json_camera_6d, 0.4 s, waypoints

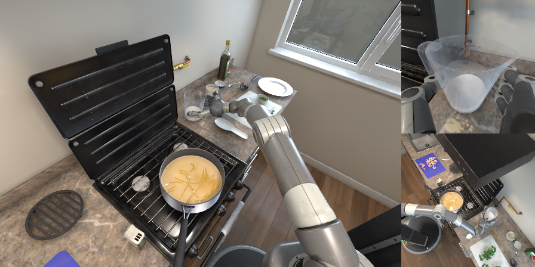R -29 -154 1097, -92 -7 39, 34 -65 67, 106, tips 0 -67 176, 30 62 178, 0 62 178, -30 59 178. Camera 1668, 9 -70 -71
{"arm": {"position": [-0.029, -0.154, 1.097], "rotation": [-0.206, -0.753, -0.625, 0.343, -0.654, 0.675], "gripper": 0.106, "thumb": [0.000, -0.067, 0.176], "index": [0.030, 0.062, 0.178], "middle": [0.000, 0.062, 0.178], "ring": [-0.030, 0.059, 0.178]}}

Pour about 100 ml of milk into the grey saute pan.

{"arm": {"position": [-0.013, -0.139, 1.013], "rotation": [-0.206, -0.754, -0.624, 0.336, -0.654, 0.678], "gripper": 0.091, "thumb": [0.000, -0.038, 0.175], "index": [0.030, 0.045, 0.178], "middle": [0.000, 0.045, 0.177], "ring": [-0.030, 0.044, 0.178]}}
